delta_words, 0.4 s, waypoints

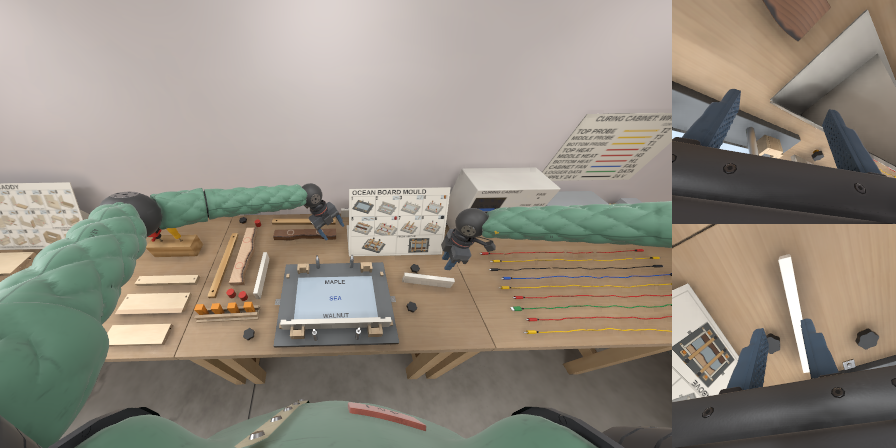R 405 690 466, 0 100 0, -13 0 -99, 33. L -13 717 646, 40 92 -2, 77 -33 54, 82. Base. Head 0 46. Camera 832, 0 72 69, 100 0 0

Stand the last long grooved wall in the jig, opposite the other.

R right 0 L right 18 down 8 away 91 tipnear 15 ccw 30 tipright 6 B500500500 E500499
